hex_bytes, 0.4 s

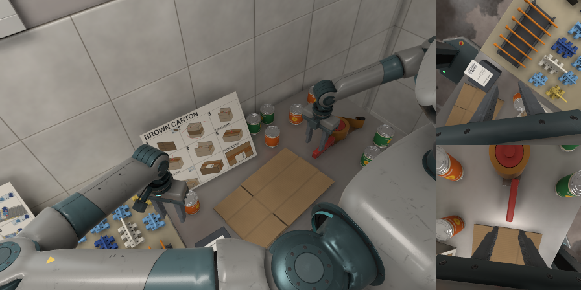R 289 960 798, 0 100 0, 66 0 -75, 50. L -216 811 432, -1 100 -1, -97 -1 23, 50. Base. Camera 1077, -8 76 65, 99 10 0

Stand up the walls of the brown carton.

8048008028008008009B5568498BDD8127FFC259BD800800800
